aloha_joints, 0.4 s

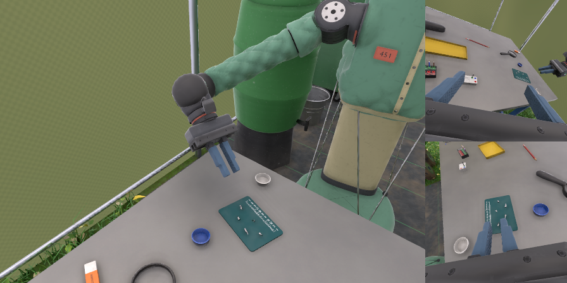R joints 42 50 -25 105 -89 71 -30, 821 -291 94, 37 71 -60, 89 -45 1, 17. L joints 55 61 -48 128 56 -41 -138, 746 181 184, 71 -62 -32, -58 -78 24, 110. Torso joints 549. Camera 1292 -78 563, -70 -38 -60, -48 88 0
[0.968, 1.073, -0.845, 2.236, 0.974, -0.709, -2.403, 1.00, 0.731, 0.869, -0.442, 1.831, -1.557, 1.233, -0.519, 0.15, 0.549]

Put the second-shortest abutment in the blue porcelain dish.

[0.966, 1.075, -0.845, 2.238, 0.972, -0.707, -2.402, 1.00, 0.813, 0.733, -0.550, 1.712, -1.622, 1.300, -0.582, 0.15, 0.550]
